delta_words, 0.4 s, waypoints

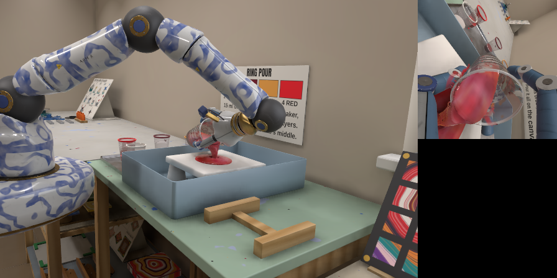R -1 158 900, -53 33 78, 62 -47 63, 60, tips 0 -40 147, 35 20 146, -29 17 146. Base. Camera 290, 1 18 98, 100 -4 0

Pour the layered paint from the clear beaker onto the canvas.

R right 1 down 3 near 2 tipaway 5 tipleft 3 close 14t500515497i483490495m516491495 B500500500
